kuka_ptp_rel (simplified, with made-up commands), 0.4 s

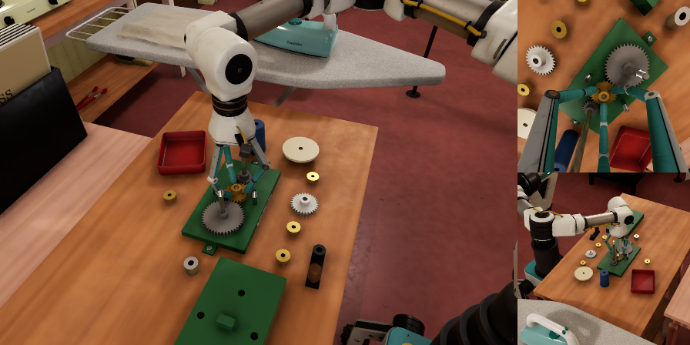R joints 108 26 -104 89 -81 81 -135, 563 -23 38, 0 0 -100, 96 27 0, 30, tips 0 -22 200, 19 10 199, -19 11 199. Torso joints 244. Camera 286 424 598, 32 -64 -70, -90 -44 -1

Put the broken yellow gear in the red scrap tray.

PTP_REL {A1 -0.11, A2 0.00, A3 0.05, A4 -0.15, A5 0.01, A6 0.00, A7 -0.63}
GRIP(16.3)
SET_thumb({thumb_x 0.0, thumb_y 9.2, thumb_z -1.7})
SET_index({index_x -9.3, index_y -5.3, index_z -2.0})
SET_middle({middle_x 9.8, middle_y -5.7, middle_z -2.0})
